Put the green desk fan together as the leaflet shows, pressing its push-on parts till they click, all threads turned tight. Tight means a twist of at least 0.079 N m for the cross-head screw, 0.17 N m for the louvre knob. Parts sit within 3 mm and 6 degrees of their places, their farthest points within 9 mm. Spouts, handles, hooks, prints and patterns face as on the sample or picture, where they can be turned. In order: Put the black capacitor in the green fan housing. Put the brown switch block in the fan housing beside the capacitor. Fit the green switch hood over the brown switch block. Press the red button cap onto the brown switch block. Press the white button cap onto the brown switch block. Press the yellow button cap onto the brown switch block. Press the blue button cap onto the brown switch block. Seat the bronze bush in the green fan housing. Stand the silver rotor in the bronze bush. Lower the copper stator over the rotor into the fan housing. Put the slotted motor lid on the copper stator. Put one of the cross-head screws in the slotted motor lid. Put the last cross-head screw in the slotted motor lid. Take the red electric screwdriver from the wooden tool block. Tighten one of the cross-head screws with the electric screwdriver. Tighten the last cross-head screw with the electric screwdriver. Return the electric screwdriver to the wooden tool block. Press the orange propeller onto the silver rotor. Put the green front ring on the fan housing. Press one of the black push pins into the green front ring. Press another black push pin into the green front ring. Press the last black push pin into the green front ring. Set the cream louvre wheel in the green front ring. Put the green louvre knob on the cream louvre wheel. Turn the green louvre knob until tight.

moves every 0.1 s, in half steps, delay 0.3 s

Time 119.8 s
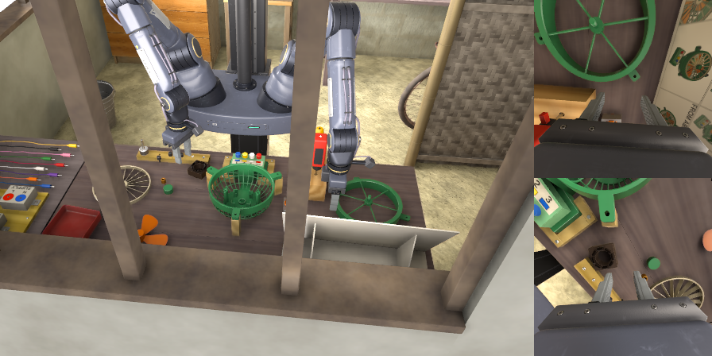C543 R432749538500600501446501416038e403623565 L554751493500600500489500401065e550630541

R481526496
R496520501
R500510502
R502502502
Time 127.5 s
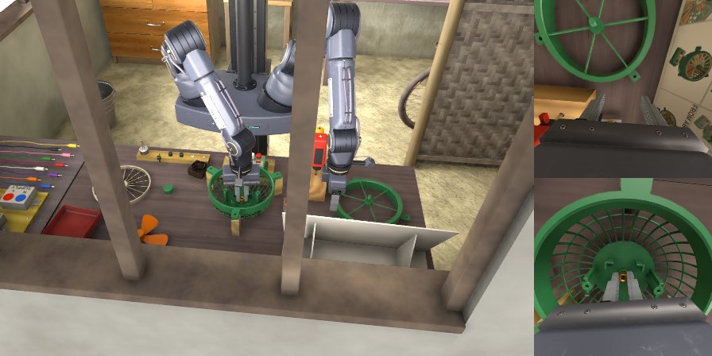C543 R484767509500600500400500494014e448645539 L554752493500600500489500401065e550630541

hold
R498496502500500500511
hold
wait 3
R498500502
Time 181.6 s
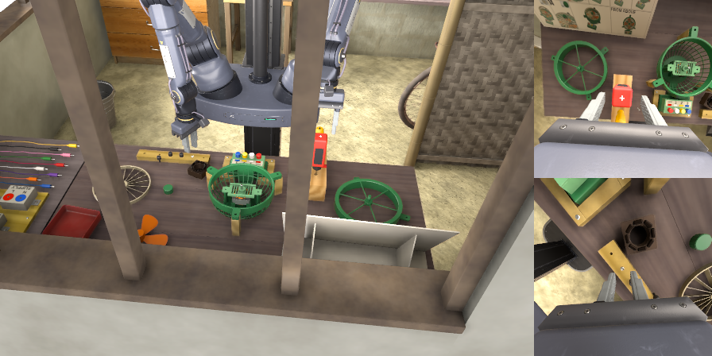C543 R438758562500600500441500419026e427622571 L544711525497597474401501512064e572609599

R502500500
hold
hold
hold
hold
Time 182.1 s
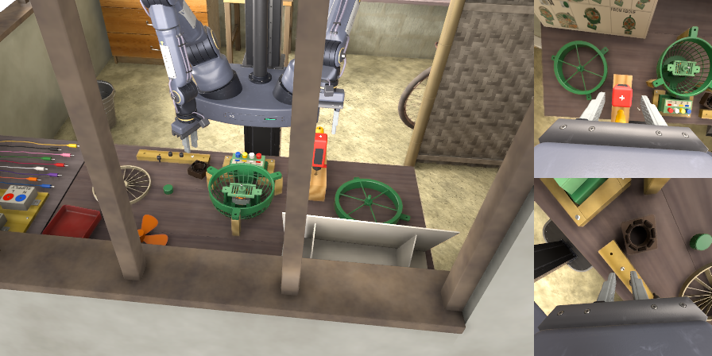C543 R438758562500600500441500419026e427622570 L544711525497597474401500512064e572609599

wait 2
R500508502
R500518502
R500528502
R500534502
R500530502
R500520502e561526471
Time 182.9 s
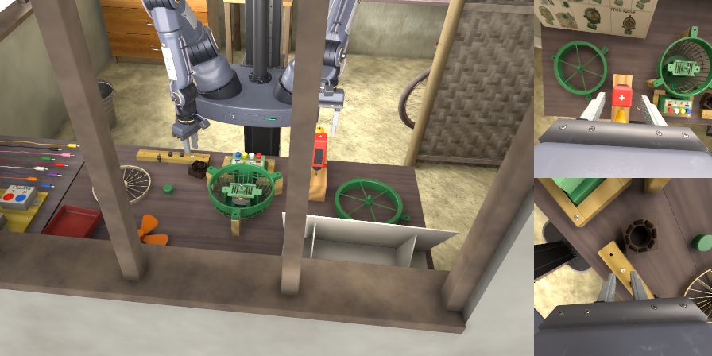C543 R438760562500600500441500419026e431624567 L544711525497597474401501512064e572609599

R500510502e537514484
Re513506495
hold
hold
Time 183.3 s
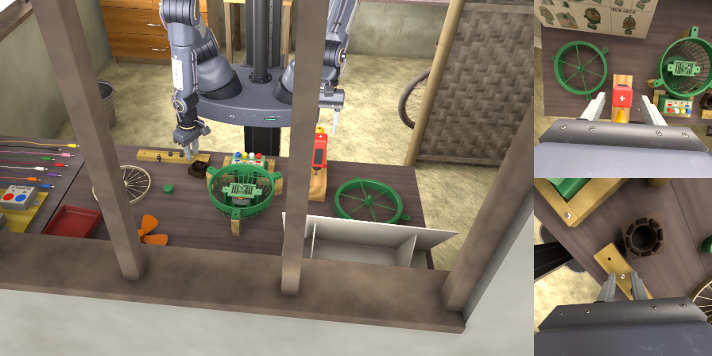C543 R438767562500600500441500419026e445630559 L544711525497597474401501512064e572609599

R498500502500500500474
hold
hold
hold
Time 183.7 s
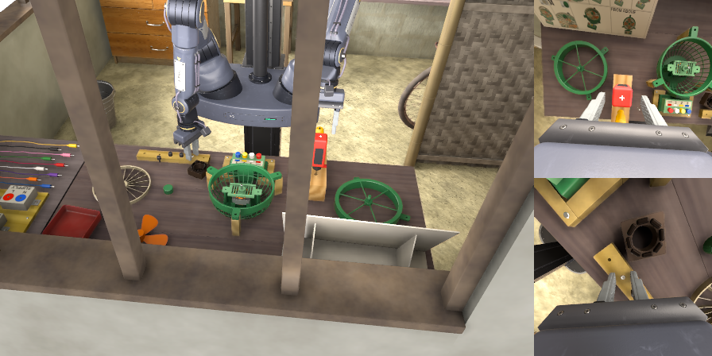C543 R438767562500600500441500419026e447631558 L544711525497597474401500512064e572609599

hold
hold
hold
hold
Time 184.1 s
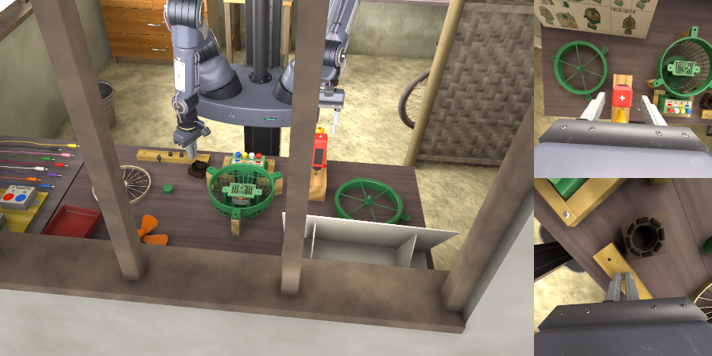C543 R438767562500600500441500419008e447631558 L544711525497597474401500512064e572609599

R500488502
R500476502
R500464502
R500454500
R505446487498504500500
R518448472500510500500
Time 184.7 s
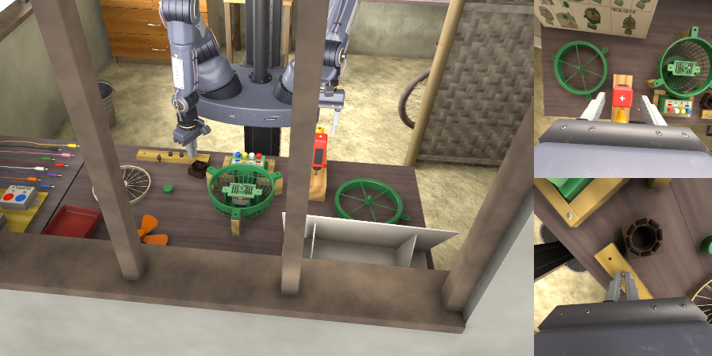C543 R438764562500600500441500419008e435626564 L544711525497597474401500512064e572609599

R534454450500516500500
R545458431500520500500
R553462421500522500500
R553464421500522498500
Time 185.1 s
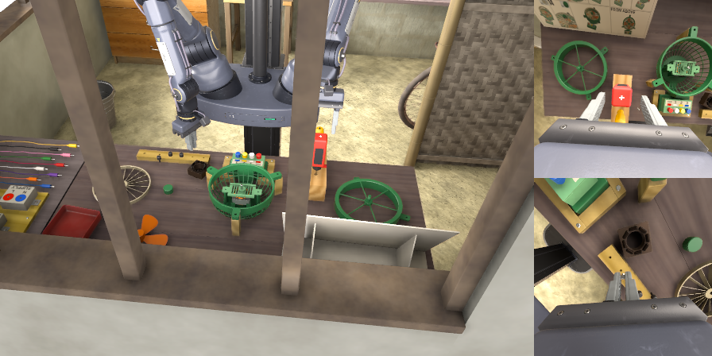C543 R440754559500600500438499421008e421621575 L544711525497597474401500512064e572609599

R552464419500524498500
R551464422500524500500
R551466422500522500500
R550466420498522500500
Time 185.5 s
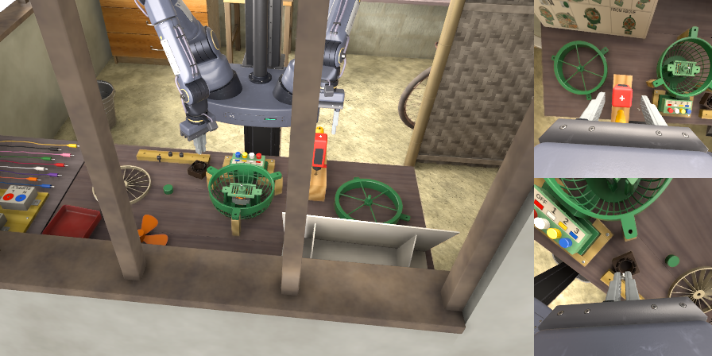C543 R450745542500600500427500432008e422621574 L544711525497597474401501512064e572609599

R549470422498522500500
R548480426498522500500
R537508441500518498500
R524536460500512498500
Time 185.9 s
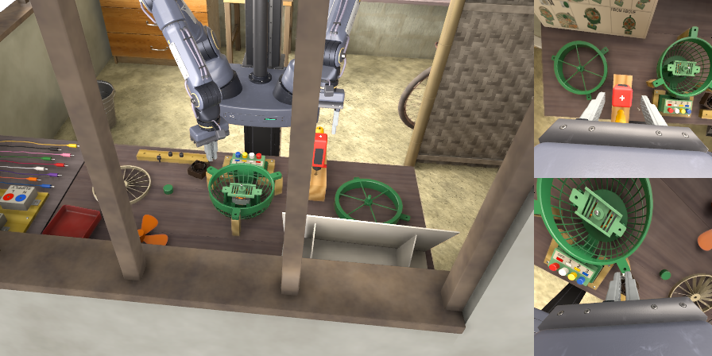C543 R462738525500600500416500446008e428624568 L544711525497597474401501512064e572609599

R511560477498508500500
R505568493
R500554500
R498532502
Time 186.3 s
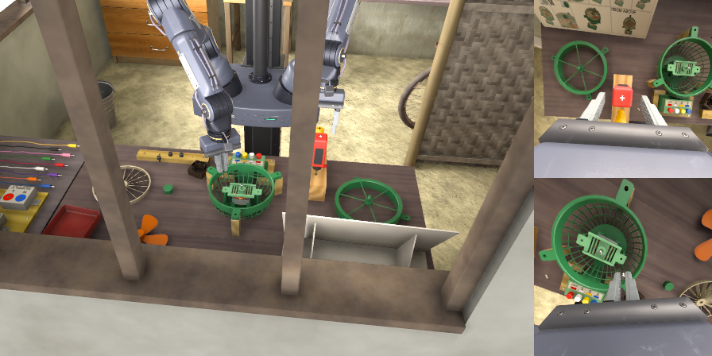C543 R470739511500600501409500457008e435630560 L544711525497597474401500512064e572609599

R498514502
R498504502
hold
hold
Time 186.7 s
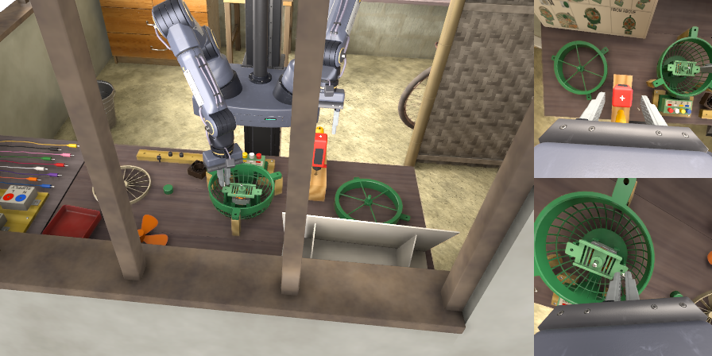C543 R471751510499600500409499459008e438636554 L544711525497597474401500512064e572609599

hold
hold
hold
R498498502
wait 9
R500502502
R502504502
R504506501
R504508501
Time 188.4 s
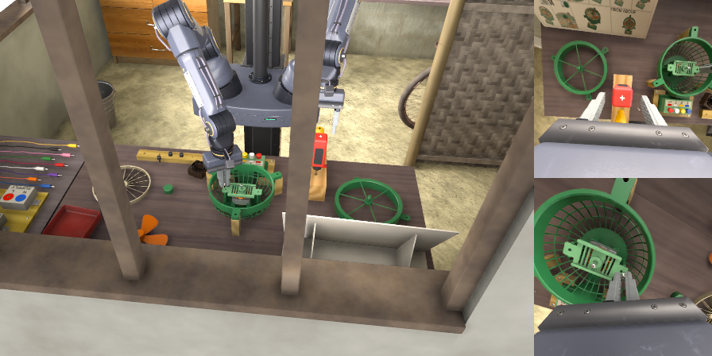C543 R470752510500600500409499459008e438636554 L544711525497597474401500512064e572609599

R502508502
R500508502
R498508502
R498508502
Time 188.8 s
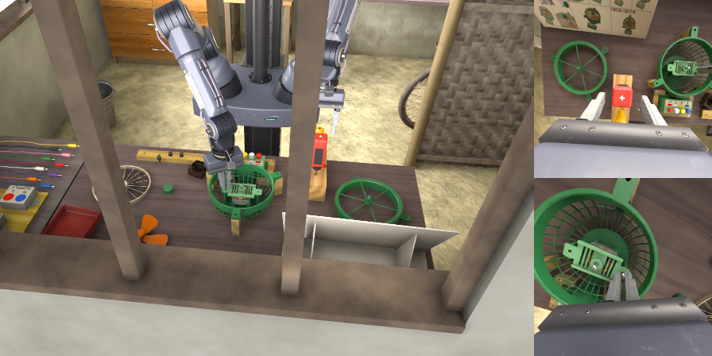C543 R471753510500600500409499459008e439637553 L544711525497597474401500512064e572609599

R500506500
R498498502
R500498502
hold
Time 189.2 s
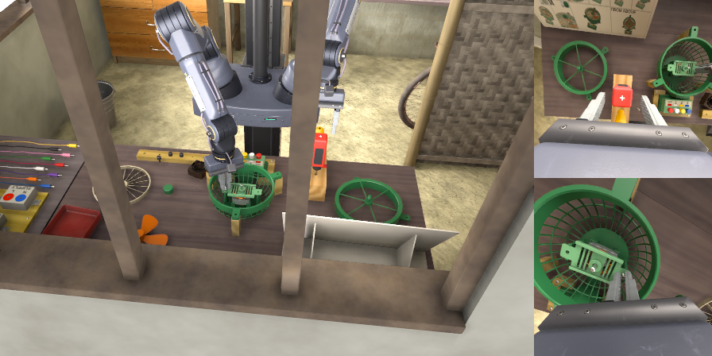C543 R471755510499600500409499459008e440638552 L544711525497597474401500512064e572609599

hold
hold
hold
R500498502500500500513
R500498500
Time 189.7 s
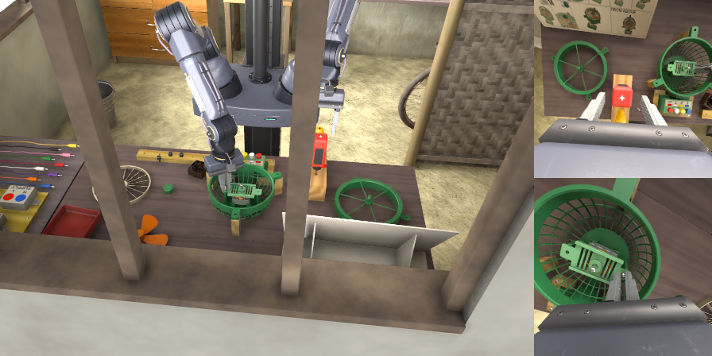C543 R471755510499600500409499459008e440638552 L544711525497597474401500512064e572609599

hold
hold
hold
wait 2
R498494502
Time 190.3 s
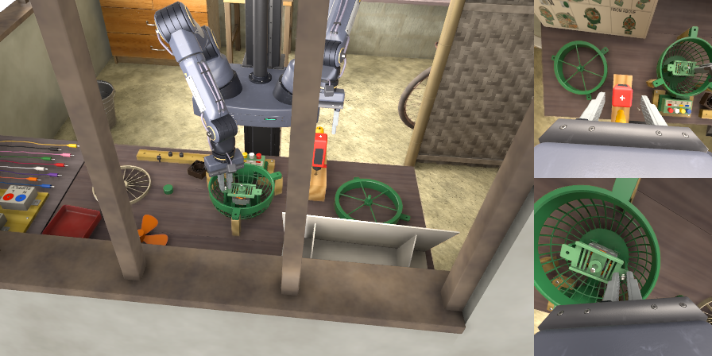C543 R471755510499600500409499459020e440638552 L544711525497597474401500512064e572609599

R498484502
R498470502
R500456502
R506448509500498498500
R516446517497494497500
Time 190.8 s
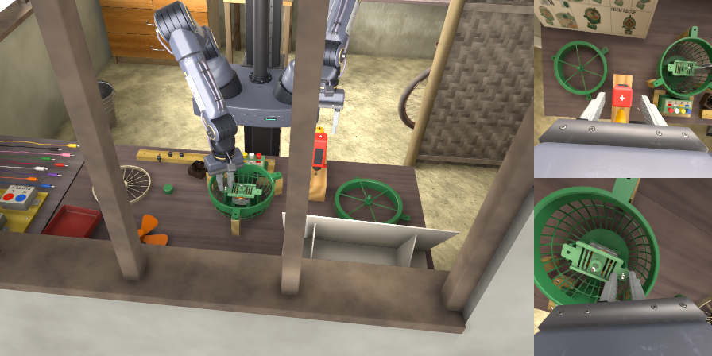C543 R471754510499600500409499459021e439637553 L544711525497597474401500512064e572609599

R535460531491488496500
R557478549487482495500
R573494562484478491500
R578500569483476489500
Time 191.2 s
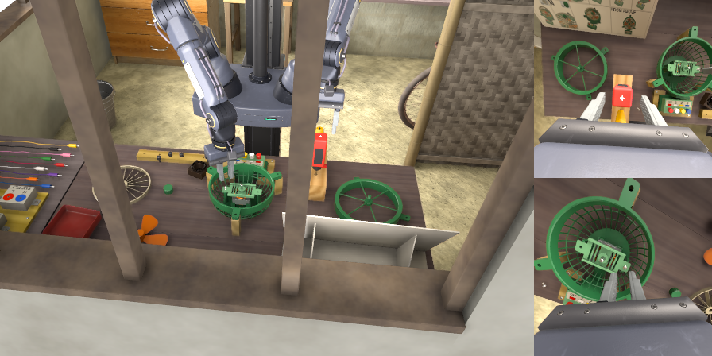C543 R473744512501600499410500457021e438631558 L544711525497597474401500512064e572609599

R578502567483478487500
R573500564485478489500
R558500551490482490500
R536500533492488493500
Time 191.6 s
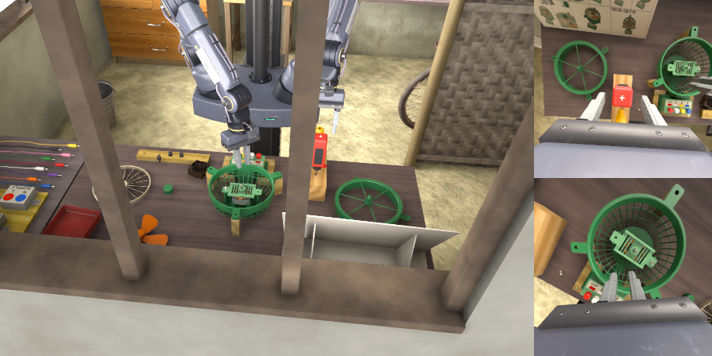C543 R487741523508599488417500444021e443624565 L544711525497597474401500512064e572609599

R518500519
R506498507500498498500
hold
hold
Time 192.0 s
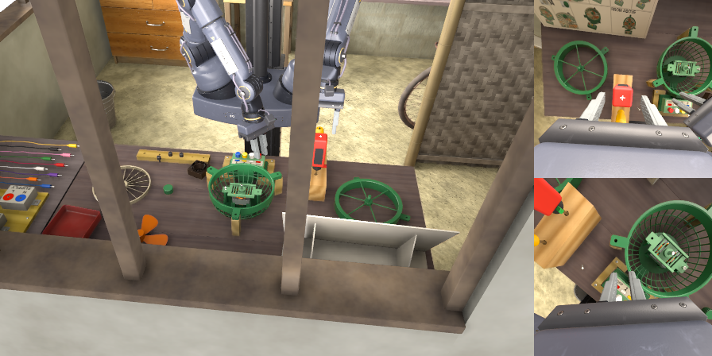C543 R500741534516597481425500433021e452621570 L544711525497597474401500512064e572609599

hold
B495500500
B482500500
B466500500
